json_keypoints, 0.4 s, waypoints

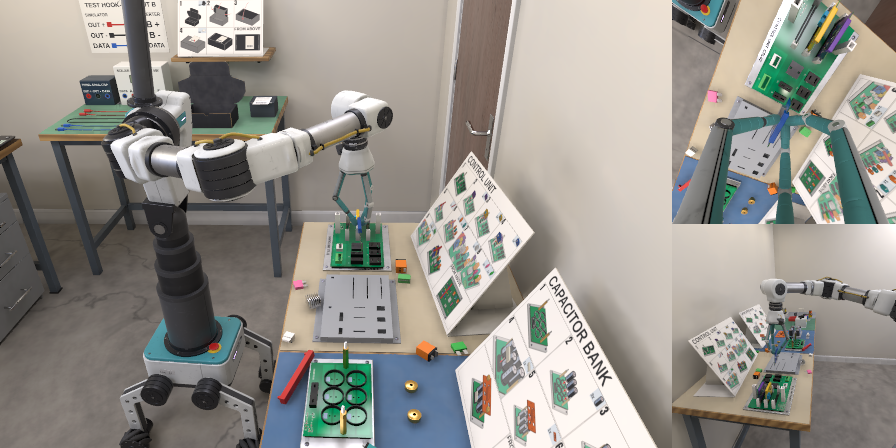R 586 -149 149, 7 0 -100, 100 6 7, 4, tips 0 -12 199, 6 4 198, -3 4 199. Base. Camera 651 -1263 799, -10 86 -51, 99 10 -2
{"arm": {"points": [577.4, -148.8, 268.7, 574.2, -149.5, 148.1, 597.8, -148.1, 149.8], "thumb": [0.0, -12.0, 199.1], "index": [6.0, 4.2, 197.7], "middle": [-3.0, 4.4, 198.7]}, "base": [0.0, 0.0, 0.000]}

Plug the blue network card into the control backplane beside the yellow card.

{"arm": {"points": [551.6, -35.3, 273.0, 540.9, -35.3, 152.6, 570.1, -33.4, 153.6], "thumb": [0.0, 5.5, 192.8], "index": [-7.3, -7.3, 190.7], "middle": [12.0, -12.6, 189.7]}}
